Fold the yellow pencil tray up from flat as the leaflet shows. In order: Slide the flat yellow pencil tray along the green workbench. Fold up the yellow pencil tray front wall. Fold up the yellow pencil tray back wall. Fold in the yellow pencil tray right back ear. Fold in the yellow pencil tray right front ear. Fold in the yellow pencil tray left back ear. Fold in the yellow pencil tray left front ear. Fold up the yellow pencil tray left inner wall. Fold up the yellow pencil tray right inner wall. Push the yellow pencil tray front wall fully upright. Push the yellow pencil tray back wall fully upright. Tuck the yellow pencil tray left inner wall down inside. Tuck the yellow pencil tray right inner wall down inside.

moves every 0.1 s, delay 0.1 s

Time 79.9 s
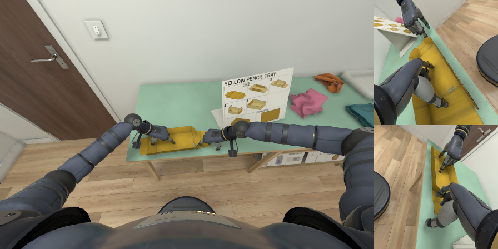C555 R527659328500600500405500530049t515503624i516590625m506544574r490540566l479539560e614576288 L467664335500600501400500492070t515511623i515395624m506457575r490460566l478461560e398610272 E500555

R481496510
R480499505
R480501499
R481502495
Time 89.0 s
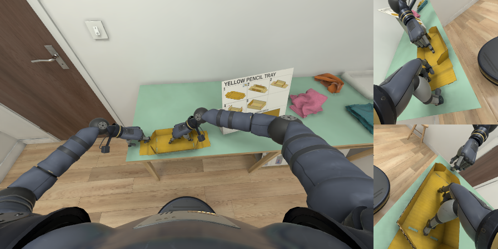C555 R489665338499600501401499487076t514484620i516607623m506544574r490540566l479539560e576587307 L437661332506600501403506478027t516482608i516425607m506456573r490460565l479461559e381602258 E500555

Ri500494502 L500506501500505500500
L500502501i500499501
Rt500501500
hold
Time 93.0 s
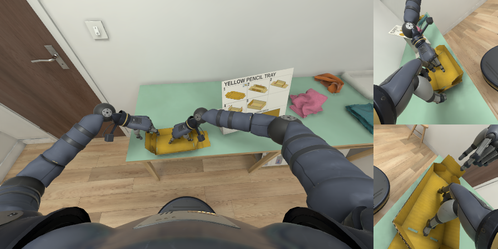C555 R489665338499600501401499487076t515483619i515605624m506544574r490540566l479539560e576588307 L452641333510599502401510486049t517496624i515410625m506456575r490460566l478461560e383601265 E500555

hold
hold
Ri501492503 L500501502
Rt499500500 L501501502
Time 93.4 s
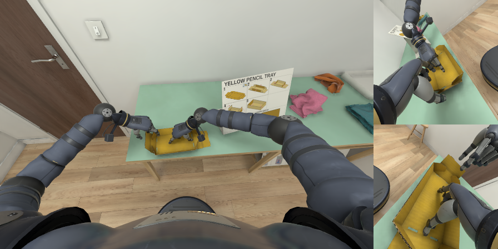C555 R489665338499600501401499487077t515483620i516606623m506544574r490540566l479539560e576588307 L452642334510599502402511486049t515497624i515409625m506456575r490460566l478461560e383601265 E500555

Ri501491503
hold
hold
R498496501
R494480503t500509503i500492502e494481512 L502501501t500504500i500496500
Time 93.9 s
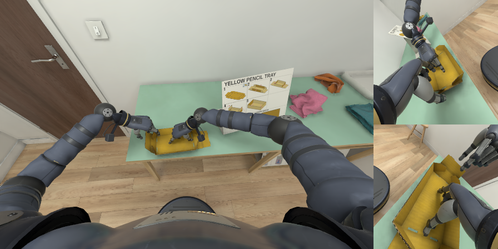C555 R489665338499600501401499487077t515483619i515605624m506544574r490540566l479539560e576588307 L453642334510599502402511486049t515497624i515409625m506456575r490460566l478461560e384601266 E500555

R502463502t500518504i499489500 L513500502499500502500t500512499i500490500
R516455498t501518504i499492499 L525499502499500504500t500514499i500487499
R528472500500500500500i500495497 L531498501500500505500i500490499
R533493504500500501500i500491487 L532499501500500505500t500504499
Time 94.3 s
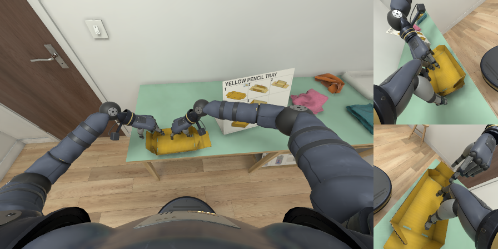C555 R492651338503600501401503487053t515499625i515591626m506544574r490540566l479539560e582578309 L459642334508600501401508486066t515508624i515399625m506456575r490460566l478461560e388602268 E500555

R533504505499500502500t500501497i501489482 L530505502499500505500
R531505506499500502500t500506493i501492486e522502488 L526512503499500505500
R531504506499500502500t500511485e520500489 L518519501499500504500
R532505505499500502500t501510484e519501488 L511525500500500503500
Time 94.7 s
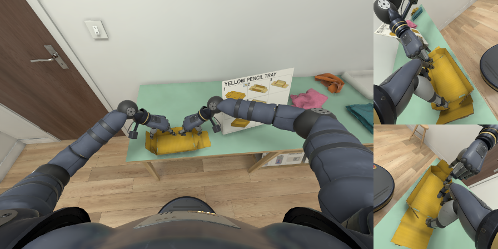C555 R506650340500600500401500487040t516506622i516578609m506544574r490540566l479539560e592578304 L471644335500600500401500486071t515512623i515396624m506456575r490460566l478461560e396606275 E500555

R533506505500500502500t500509496i500495499m500500499r500500499l500500499e518503487 L505529499
R531508505500500502500t500511503i502487496m500500497r500500497l500500497e516504487 L501530500
R528513505499500502500t500500498i500501500m501500500r500501500l501500500e511507489 L499530500
R524518504499500502500m500500501r500500501l500500501e507510490 L499528500
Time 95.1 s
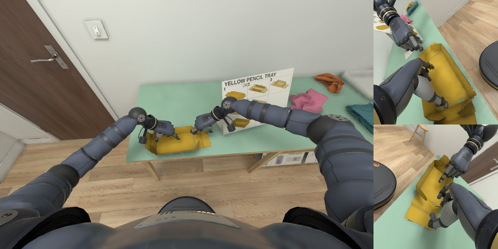C555 R520652342497600500401497487023t516520612i517572606m506544573r490540565l478539559e600579299 L474656335497600499401497486071t515512623i515396624m506456575r490460566l478461560e400609275 E500555

R515525502500500502500t500495495e500513493 L500524500
R506528501500500502500 L500519500
R501518500 L499514499
R500507501 L499513499499500503500
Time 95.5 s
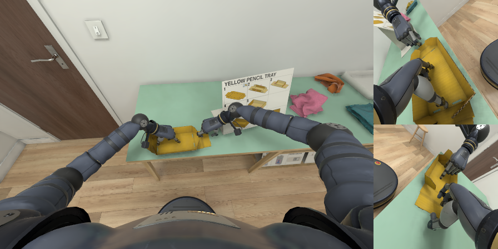C555 R527662344493600499401493487029t516517607i516577608m506544574r490540566l478539560e600584296 L474664336499600501401499486071t515512623i515396624m506456575r490460566l478461560e402611274 E500555

L499513499i501498499
hold
Li501497499
hold
